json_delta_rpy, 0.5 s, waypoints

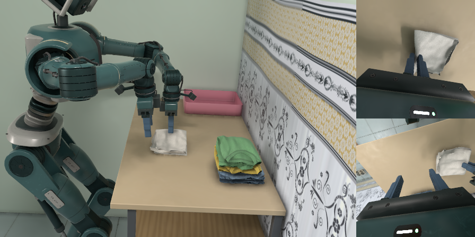R 342 -227 154, 11 10 -99, 4 99 10, 68. L 431 -1 53, 3 -7 -100, -6 -100 7, 9. Base. Camera 341 -1385 646, 8 93 -37, 100 -6 6

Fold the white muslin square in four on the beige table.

{"right": {"position": {"x": -0.1, "y": -0.2, "z": -0.1}}, "left": {"position": {"x": 2.5, "y": -1.3, "z": 36.4}, "rotation": {"roll": 0.9, "pitch": -0.1, "yaw": 0.0}, "grip": 0.05}, "base": {"forward": 0.0, "left": -0.1, "turn_left": 0.0}}
